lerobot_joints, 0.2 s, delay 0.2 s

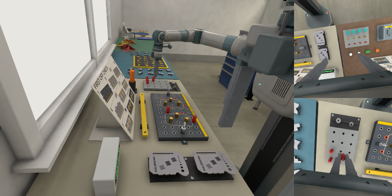R joints 94 67 -93 95 -88 90 -152, 585 -489 88, 0 0 -100, 0 100 0, 17. L joints 123 58 -101 92 108 -107 35, 570 429 314, 0 0 -100, 0 100 0, 128. Torso joints 687. Base. Camera 746 581 485, -9 -87 -49, -100 7 6
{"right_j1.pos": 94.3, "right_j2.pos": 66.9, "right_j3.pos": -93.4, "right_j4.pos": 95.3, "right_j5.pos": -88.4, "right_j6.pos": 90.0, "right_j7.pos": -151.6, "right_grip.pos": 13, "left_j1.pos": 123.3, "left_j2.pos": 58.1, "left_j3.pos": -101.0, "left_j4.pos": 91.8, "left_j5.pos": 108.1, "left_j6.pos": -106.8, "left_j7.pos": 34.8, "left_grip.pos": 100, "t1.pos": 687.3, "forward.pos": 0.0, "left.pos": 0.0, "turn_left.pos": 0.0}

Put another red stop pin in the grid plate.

{"right_j1.pos": 98.7, "right_j2.pos": 63.0, "right_j3.pos": -94.3, "right_j4.pos": 107.5, "right_j5.pos": -85.2, "right_j6.pos": 92.1, "right_j7.pos": -135.7, "right_grip.pos": 0, "left_j1.pos": 123.5, "left_j2.pos": 57.9, "left_j3.pos": -100.9, "left_j4.pos": 91.5, "left_j5.pos": 108.3, "left_j6.pos": -107.1, "left_j7.pos": 34.7, "left_grip.pos": 100, "t1.pos": 684.5, "forward.pos": -0.1, "left.pos": 0.0, "turn_left.pos": 0.0}
